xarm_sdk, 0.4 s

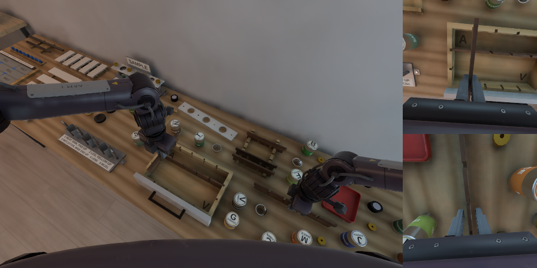R 316 -333 33, 0 0 -100, -86 52 0, 22. L 458 138 152, -1 0 -100, -50 -87 0, 5. Base. Head 0 55. Camera 128 -2 748, 57 0 -82, 0 -100 0
right.set_servo_cartesian([315.7, -333.0, 32.6, -179.9, 0.1, -121.0])
right.set_gripper_position(172)
left.set_servo_cartesian([457.9, 137.9, 151.7, 179.9, 0.7, -30.1])
left.set_gripper_position(40)
base.move(0.0, 0.0, 0.0)
head.move(-0.1, 54.9)

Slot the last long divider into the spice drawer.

right.set_servo_cartesian([315.6, -333.7, 32.7, -179.9, 0.1, -121.0])
right.set_gripper_position(1)
left.set_servo_cartesian([458.1, 137.8, 151.7, 179.9, 0.7, -30.1])
left.set_gripper_position(0)
head.move(-0.2, 54.8)
